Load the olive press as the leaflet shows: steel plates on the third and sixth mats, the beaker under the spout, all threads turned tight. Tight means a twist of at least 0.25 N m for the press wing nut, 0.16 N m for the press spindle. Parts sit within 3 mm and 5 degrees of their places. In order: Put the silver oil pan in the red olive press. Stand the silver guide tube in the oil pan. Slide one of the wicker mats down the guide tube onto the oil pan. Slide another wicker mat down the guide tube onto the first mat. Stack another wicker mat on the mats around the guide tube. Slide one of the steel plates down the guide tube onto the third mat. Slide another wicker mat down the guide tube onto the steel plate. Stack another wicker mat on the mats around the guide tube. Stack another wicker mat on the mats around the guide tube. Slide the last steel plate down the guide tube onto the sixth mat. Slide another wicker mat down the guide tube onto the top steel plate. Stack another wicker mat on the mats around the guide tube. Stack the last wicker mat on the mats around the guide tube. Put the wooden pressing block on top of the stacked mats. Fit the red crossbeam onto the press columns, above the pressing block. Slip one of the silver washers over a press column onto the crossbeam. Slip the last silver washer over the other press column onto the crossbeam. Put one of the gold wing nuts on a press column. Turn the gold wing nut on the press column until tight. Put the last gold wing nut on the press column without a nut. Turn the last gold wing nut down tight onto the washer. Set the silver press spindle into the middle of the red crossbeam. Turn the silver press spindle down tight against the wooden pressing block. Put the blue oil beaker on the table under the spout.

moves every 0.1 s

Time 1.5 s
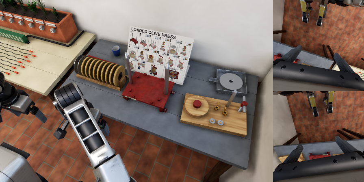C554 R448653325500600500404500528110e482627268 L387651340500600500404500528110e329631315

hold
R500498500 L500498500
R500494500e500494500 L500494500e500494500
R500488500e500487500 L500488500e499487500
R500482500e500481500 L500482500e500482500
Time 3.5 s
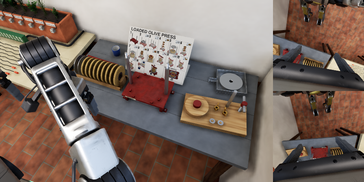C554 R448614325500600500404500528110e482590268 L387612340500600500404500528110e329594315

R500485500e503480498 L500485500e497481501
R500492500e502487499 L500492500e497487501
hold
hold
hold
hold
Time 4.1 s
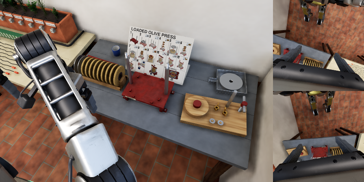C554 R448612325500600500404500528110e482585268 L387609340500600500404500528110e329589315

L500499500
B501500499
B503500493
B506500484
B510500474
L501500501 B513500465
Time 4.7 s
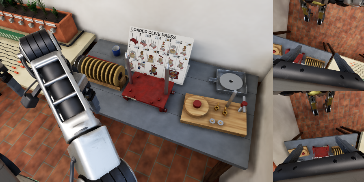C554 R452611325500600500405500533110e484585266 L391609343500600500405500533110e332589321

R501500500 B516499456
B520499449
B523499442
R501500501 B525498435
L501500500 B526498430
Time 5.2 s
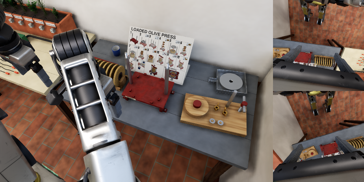C554 R470611323500600500414500551110e489585259 L414609353500600500414500551110e351589343

B528498426
B529498423
B530498422
B530498421
B530498421
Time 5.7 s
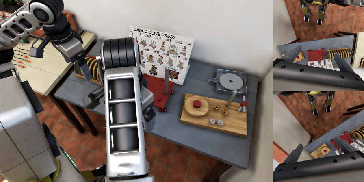C554 R491611315500600500431500572110e493585247 L445609359500600500431500572110e386588368

B529498422
B528498425
B527498429
B525498435
B523499441
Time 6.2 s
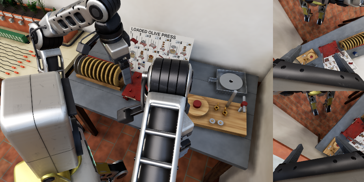C554 R512611299500600500456500590110e493585236 L482609355500600500456500590110e425588381

B520499447
B517499454
L499500500 B514499463
B511500472
B507500481
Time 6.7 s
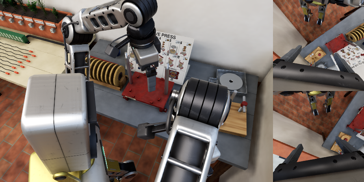C554 R521611288500600500472500596110e492585229 L501609348500600500471500596110e448588384

B504500490
R499500501 B505500501
L499500501 B514500513
B527501525
B540502535
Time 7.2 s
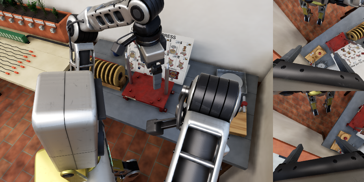C554 R527611292500600500469500595110e500585232 L505609351501600500469500595110e452589386

B550502543
L501500501 B557502549
R501500501 B560503553
B560503553
B557503550
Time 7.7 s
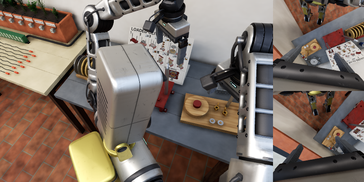C554 R555612321500600500452500588110e539585256 L522609375500600500452500588110e463589398

B550502544
B540501536
B528501525
R498499498 B514501513
R498499498 B503500506
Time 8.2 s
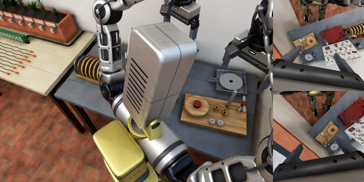C554 R569612341500600500442500582110e561585276 L530609391500600500442500582110e469589407

B499500508
B499500517
B500500527
B500500536
B500500544
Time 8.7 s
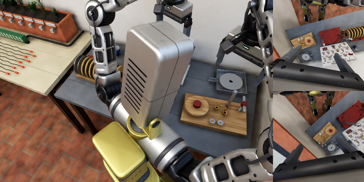C554 R567611346500600500437500578110e563585281 L525609393500600500437500578110e461589405

B500500552
B500499559
R500500501 B500499565
B500500570
R499500500 L499500500 B500500574
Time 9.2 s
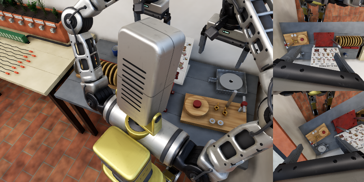C554 R559611363500600500421500562110e570585300 L507609399500600500421500562110e441589397

B499500576
B499500578
B499500580
B500500580
B500500578
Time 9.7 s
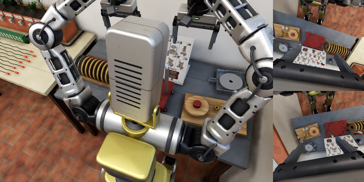C554 R539611383500600500406500533110e570585325 L479609401500600500406500533110e419589379

B499500575
B499500572
B500500568
B500500562
B499500555
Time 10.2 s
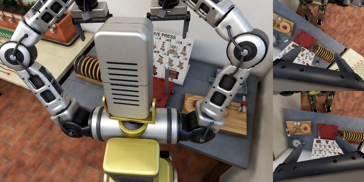C554 R519611395500600500400500506110e565585347 L456609396500600500400500506110e405589359

B499500548
B500500541
L501500501 B500500532
R501500501 B500500523
B500500514
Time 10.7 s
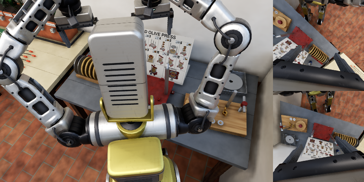C554 R508611398500600500400500492110e560585357 L445609390500600500400500492110e399589346

hold
hold
R501501501500501500500 B500500500
R507508504500506500500e509504504
R514516508500513500500e518509508
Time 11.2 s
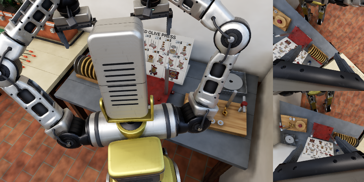C554 R508613399500600500400500495110e561585359 L444609390500600500400500491110e399589345

R519521511499517501500e523513511
R521522512499518501500e524513510
R521522512500518500500e523514509
R520523512500519500500e521514507
R520523512499519500500e520513505
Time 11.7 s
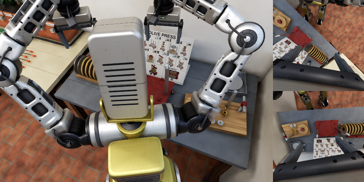C554 R519625405499600499404499529110e574593363 L444609390500600500400500491110e399589345

R521522512500519501500e520515506
R521523512500519500500e519515504
R521523512500518500500e518516505
R520522512500518500500e518517506
R520522512499519500500
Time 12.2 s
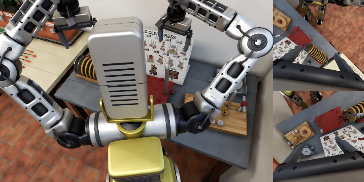C554 R531638411498600499421499561110e584602366 L444609390500600500400500491110e399589345

R520522512499519500500
R520522511500518500500e516518503
R520522511500518500500
R521523512500519500500
R520522512500519500500
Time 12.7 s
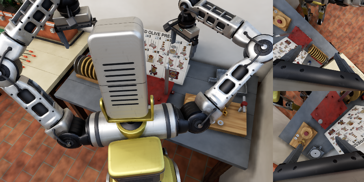C554 R542650418498600499448499585110e592610367 L444609390500600500400500491110e399589345

R519522511500518500500e513518502
R519522511500518500500
R520522511500519500500
R519522511500519500500
R519522510500519500460e510518501
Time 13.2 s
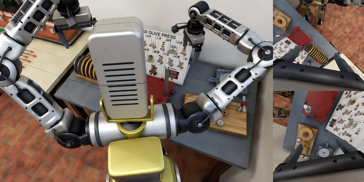C554 R553662423497600500481500598110e598618367 L444609390500600500400500491110e399589345

R519522510500519500460
R519522511500518500460
R518522510500518500460e507516501
R518523510500519500460e507517501
R519523510500519499482e506515500
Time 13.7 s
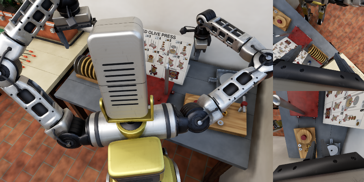C554 R563674428497600500514500599017e602627367 L444609390500600500400500491110e399589345

R519523509500518499500e505515501
R518523509500518500500e505514500
R518523510500519500500
R518523510500519500500
R518523509500519500500e503513501
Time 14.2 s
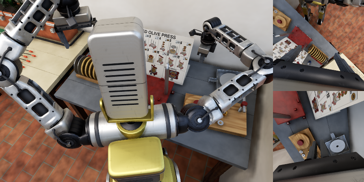C554 R573686433498600501548500588012e605634367 L444609390500600500400500491110e399589345

R518524509500519499500
R518524510500518500500
R519523510500518500500
R519524509500519500500
R518524509500519499500
